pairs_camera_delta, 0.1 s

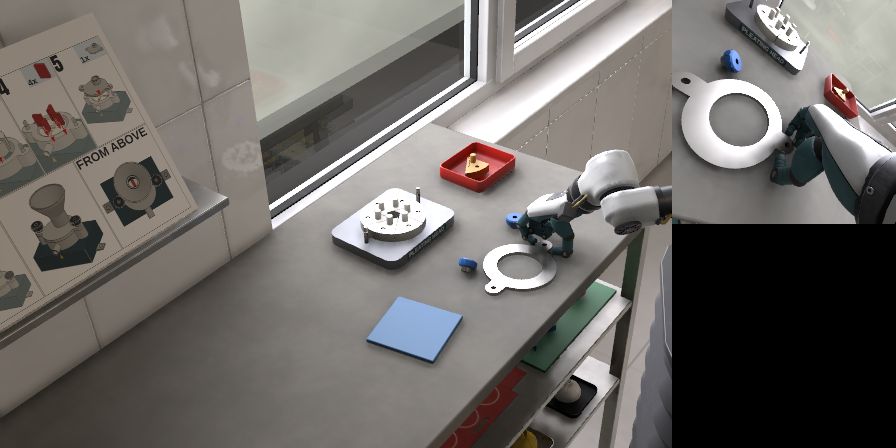R 382 48 1580, 7 81 58, -71 -36 60, 19, tips 17 23 107, 17 69 107, 6 44 74, -10 40 67, -21 39 60. Base. Camera 972, -8 -81 -57

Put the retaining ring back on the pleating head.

position x=+0 y=+0 z=+1 rotation rx=+0.0 ry=+0.0 rz=-0.1 grip=-5 thumb thumb_x=+0 thumb_y=+2 thumb_z=+0 index index_x=+0 index_y=-5 index_z=+0 middle middle_x=+0 middle_y=+0 middle_z=+0 ring ring_x=+0 ring_y=+0 ring_z=+0 little little_x=+0 little_y=+0 little_z=+0 | base forward=+0 left=+0 turn_left=+0.0
